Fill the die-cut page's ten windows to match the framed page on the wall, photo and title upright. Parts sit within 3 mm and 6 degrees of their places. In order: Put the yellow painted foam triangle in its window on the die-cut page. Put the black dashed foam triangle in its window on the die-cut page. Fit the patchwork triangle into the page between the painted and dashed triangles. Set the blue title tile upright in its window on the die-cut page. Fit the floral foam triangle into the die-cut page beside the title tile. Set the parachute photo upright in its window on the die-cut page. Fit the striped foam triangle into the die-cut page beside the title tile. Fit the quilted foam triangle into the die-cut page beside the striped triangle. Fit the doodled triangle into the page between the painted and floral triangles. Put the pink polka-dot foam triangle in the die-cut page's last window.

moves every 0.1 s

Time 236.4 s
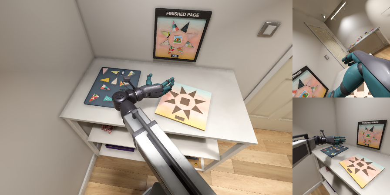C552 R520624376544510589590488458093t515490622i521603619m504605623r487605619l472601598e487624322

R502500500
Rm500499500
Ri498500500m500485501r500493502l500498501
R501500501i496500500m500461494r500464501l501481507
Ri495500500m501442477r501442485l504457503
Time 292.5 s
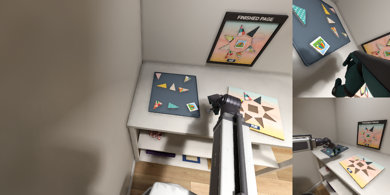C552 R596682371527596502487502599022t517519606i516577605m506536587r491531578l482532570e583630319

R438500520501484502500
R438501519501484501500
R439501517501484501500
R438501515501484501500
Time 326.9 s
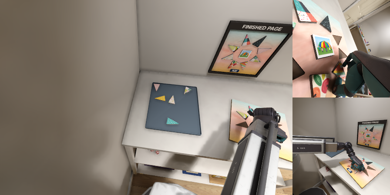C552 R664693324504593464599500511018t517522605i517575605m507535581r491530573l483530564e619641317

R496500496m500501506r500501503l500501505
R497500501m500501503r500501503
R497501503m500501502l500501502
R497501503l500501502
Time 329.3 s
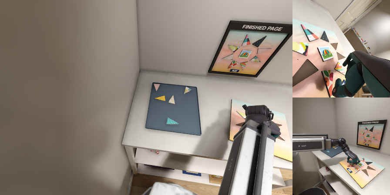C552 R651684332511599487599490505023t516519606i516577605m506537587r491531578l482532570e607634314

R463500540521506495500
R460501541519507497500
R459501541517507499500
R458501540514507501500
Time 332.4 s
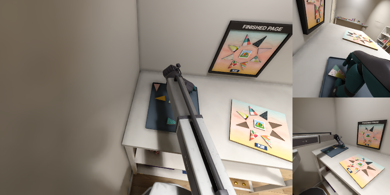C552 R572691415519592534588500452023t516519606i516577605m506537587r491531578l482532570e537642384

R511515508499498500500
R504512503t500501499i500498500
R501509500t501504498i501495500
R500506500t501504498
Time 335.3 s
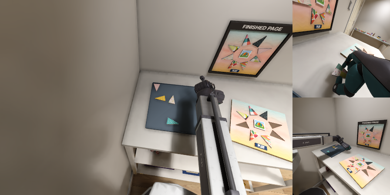C552 R609685389511594531599490495011t517525604i517570605m506533577r492530570l483531562e569638349

R550501462496484491500t500505498l501500498
R550500462496484491500i501494498m500499496r500499496l501500497
R551500462496484491500m500500496r500500496
R551501462495484492500r500500496l500500498
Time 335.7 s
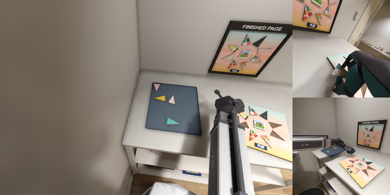C552 R631685372516595528595478521011t517525604i517569605m507533572r492529566l483531558e586640328

R552501462495484492500m500500497r500500496
R552501463495484492500
R551501462495483496500
R551501461495482501500
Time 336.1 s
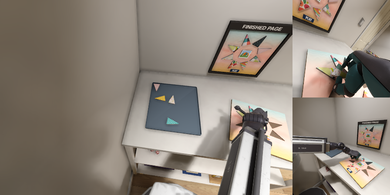C552 R651685357517595526586473544011t517525605i517569605m507532570r492529564l483531557e606641309

R549500463497483506500
R544500467498484510500
R541500469499483514500
R540500470501482517500
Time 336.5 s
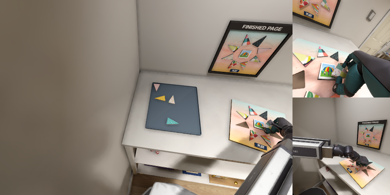C552 R672686339492597524573489567011t517525605i517569605m507532570r492529564l483531557e633638294

R535506474503484517500
R527515481503488514500
R517515488502493509500
R507508496501497504500
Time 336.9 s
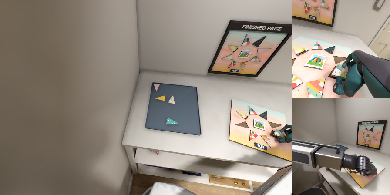C552 R680689329472592526563498577011t517525605i517569605m507532570r492529564l483531557e657641283

hold
R499500501499500500500t500504498i501497499m500500501
Rt500502498i500498499m500500503r499501501l501500503
Rm500501505r499501503l501500505
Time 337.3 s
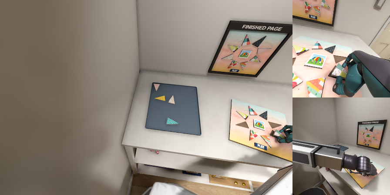C552 R681690332471592525562498578011t518525604i517570605m507532572r492529565l483531558e659642285

R499501503m500501505r499501504l501500505
R497502506498501501500t499501499m500501505l501500504
R497504506
R499506503
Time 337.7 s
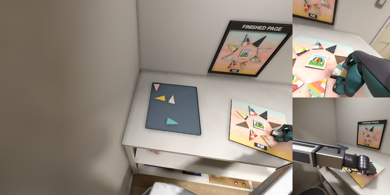C552 R680691333470593524563500578012t517525604i517570605m507533577r492530569l483531561e658643287

R500506501
R500504500r500499500l501500502
R500502500t500501500i500498500r500499500l500500501
R501501501t500499500i500501500r500500499l500500499
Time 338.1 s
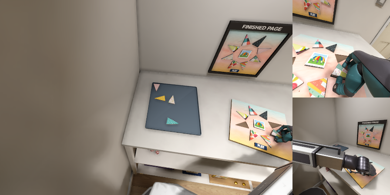C552 R680693333470593524563500578012t517525604i517570605m507533577r492529570l483531562e658644287

Rr500501499l500500499
Rt500499500
Rt500499500i500501500
Rt500497501i500503500m500501504r500500503l500500504
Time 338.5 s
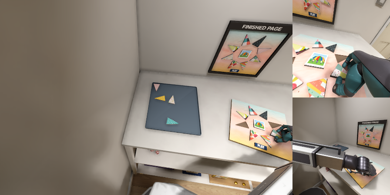C552 R680693333470593524563500578014t517524604i517572605m507533578r492530570l482531561e658644288

Rm500502506r500501503l500500505
Rm499502507l500500505
Rm499502505r500501503l500500504
Rm500501503r499501503l500501504
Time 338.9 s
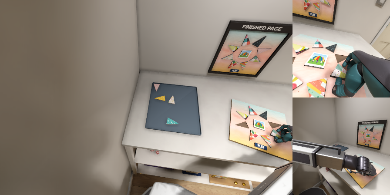C552 R680693333470593524563500578019t517521605i517574606m506536585r492531574l482530567e658644288

R501500498m500501502
R502500493r500500502
R501500493l500501502
R498501497
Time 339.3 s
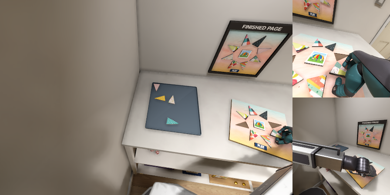C552 R680693331470592524563500578019t517521605i517574606m506536586r492532577l482532569e658644286

R496501499r500500501
R496500500
R498500500
R499500500
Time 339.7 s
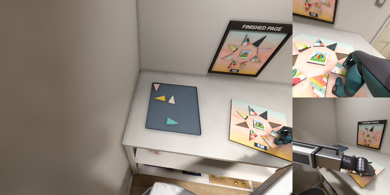C552 R679693331470593524563500578019t517521605i517575606m506536586r492532578l482532570e657644285

R501498501
R503496501
R506492496
R509487488
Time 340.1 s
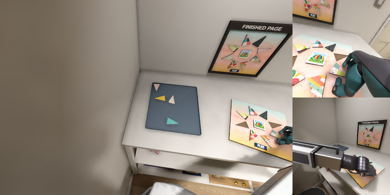C552 R681690329471593524563500578019t517521605i517574606m506536586r492532578l482532570e658642284

R508489488
R503495494
R501499499
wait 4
R500501501
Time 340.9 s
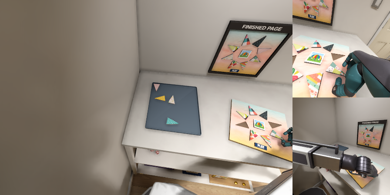C552 R682688327470593524563500578019t517521605i517574606m506536586r492532578l482532570e659640282

hold
hold
R497499503499501499500
R482492509497505496500t499498501i499502500
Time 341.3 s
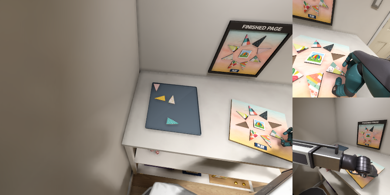C552 R681688327471593523564500577019t517521605i517574606m506536586r492532578l482532570e658640282

R465487517496510494500
R452490524495513496500
R446497529494514500500
R446500533494514503500
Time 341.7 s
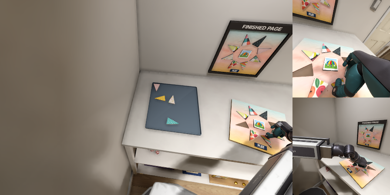C552 R666685335479596521575501566022t516520606i516576606m506536586r492532578l482532570e633634292

R448500535494514504500
R447499535494514503500
R446499533494515501500
R445500530495515500500
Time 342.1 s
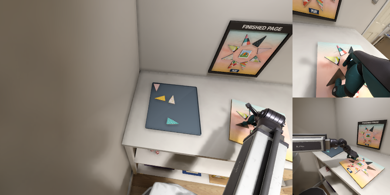C552 R638684351481597516589510545022t516519606i516576606m506536586r492532578l482532570e610632308

R444500528495514500500
R443500526495514499500
R442500524495514499500
R440500521496514498500
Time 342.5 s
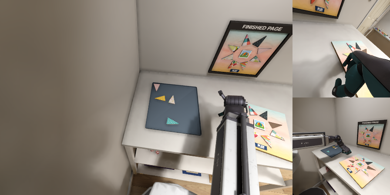C552 R616684361485598513596511527022t516519606i516576606m506536586r492532578l482532570e585631323

R440500519498515497500
R439500518501516496500
R440500519503516496500
R441501522505516497500
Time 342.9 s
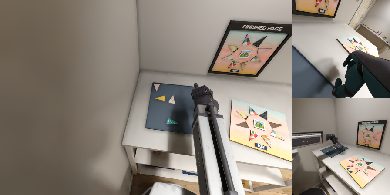C552 R586684371496599515600504501022t516519606i516576606m506536586r492532578l482532570e558632334

R443501525505515499500
R444501526501515502500
R444501527496515505500
R444501528491515505500
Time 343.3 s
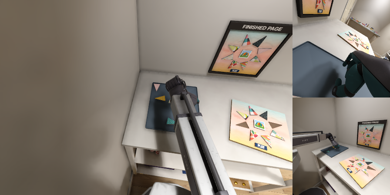C552 R560684382500598518597504478022t516519606i516576606m506536586r492532578l482532570e535632351

R446502527488514504500
R456509522488512502500
R470516516491508501500
R486513509495504501500
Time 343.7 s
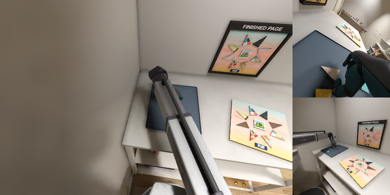C552 R540688390501600502592500460022t516519606i516576606m506536586r492532578l482532570e518635372

hold
hold
R501500500
R502501501
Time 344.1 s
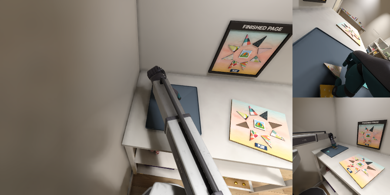C552 R539689391500600501591500459022t516519606i516576606m506536586r492532578l482532570e517637374

R509507502499500501500
R515514503
R511514503
R504511502t500502499i500498500
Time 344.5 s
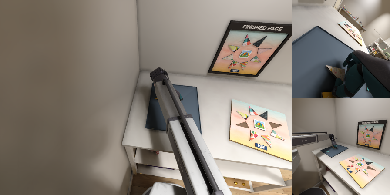C552 R543693392500600500591500459022t516519606i516576606m506536586r492532578l482532570e521640375

R501509500t501504498i501495500
R501507500t501504498i501495500
Rt501505499i501495500
R500505501t500505499i500495499
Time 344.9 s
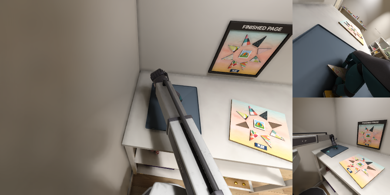C552 R543695392498600501591502459017t517522604i517571606m506536586r492532578l482532570e521642376

R499505501i500495500
R499505501499499499500i500495500
R500504500t500501500i500499500
Rt500503499i500497498m500499499r500499498l501500499
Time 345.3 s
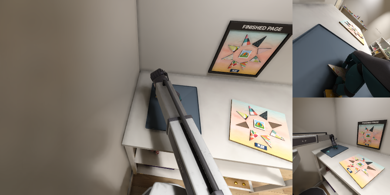C552 R543695392498600501591502460014t517524604i517568606m506536586r492532578l482532570e521642376

R500503500t500505498i501495497m500498496r500499496l502499496
R500501500
R501499500t500506498i501493498m500498496r500499496l502499496
R501495500m500498496r500499496l502500496
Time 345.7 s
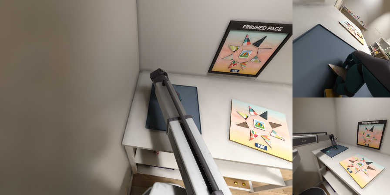C552 R542695392498600500591502460012t517525604i518568605m506534583r492531575l483531566e521641376

R501487500m500499496r500499496l501500496
R501481500m500499496r500499496l501499496
R501486500i500498499m500499496r500499496l500500497
Rt500502500r500499496l500500499
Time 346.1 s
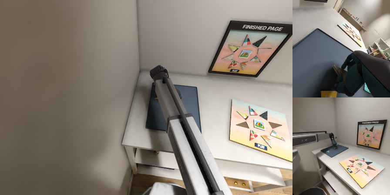C552 R542689392499600500592501460004t517529603i518563604m506533577r492529570l484530561e520636375

Ri500499500m500500499r500500497l500501501
Rt500502500i500498500m500501500r500500499l500501502
Rt500500501i500500501m500504511r499502509l499502510
Rt500503501i500497500r499502509
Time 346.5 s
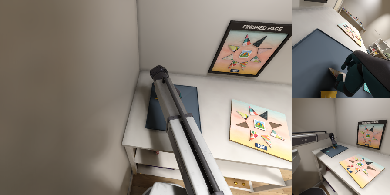C552 R542689392499600500592501460001t517531603i518562604m506533576r492529569l483531561e520636375

Rt500504501i500496500
hold
Rt500504500i501495499
Rt500503500i501495499l500500501
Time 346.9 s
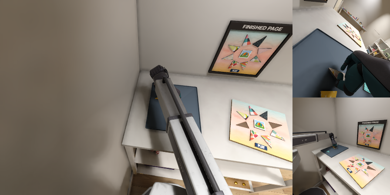C552 R542689392499600500592501460000t517535604i519558604m506536587r491531578l482532570e520637375

Rt500497500i499506501
R500500499t500493500i498511502
R498500498t500489500i498514502
R498500497t499489502i498512501
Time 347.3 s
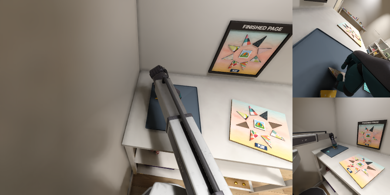C552 R542689392499600500592501460006t517530604i518565605m506536587r491531578l482532570e520637375

R498500497t499489503i499511500
R498500498t499493501
R499500498
R499500498500500499500
